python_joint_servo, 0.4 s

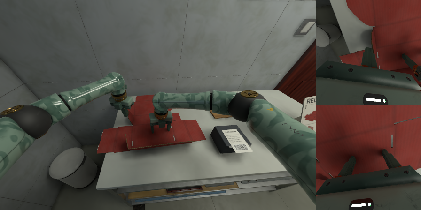R joints 93 13 -103 76 113 -89 87, 533 -49 815, -1 0 -100, 7 -100 0, 79. L joints 89 20 -83 63 114 -106 55, 612 144 874, 0 -3 -100, -36 -93 2, 0. Torso joints 272. Base. Head -4 41. Camera 175 -6 1315, 75 -6 -66, -8 -100 0
right.servo_j([1.617, 0.234, -1.794, 1.335, 1.964, -1.547, 1.510])
right.gripper.move(0.079)
left.servo_j([1.556, 0.353, -1.446, 1.104, 1.986, -1.845, 0.955])
left.gripper.move(0.000)
torso.move(0.272)
base.move(0.000, 0.000, 0.000)
head.move(-0.077, 0.719)

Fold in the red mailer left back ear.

right.servo_j([1.595, 0.228, -1.798, 1.315, 1.954, -1.535, 1.486])
left.servo_j([1.497, 0.284, -1.388, 1.035, 1.947, -1.724, 0.881])
base.move(0.000, 0.000, 0.001)
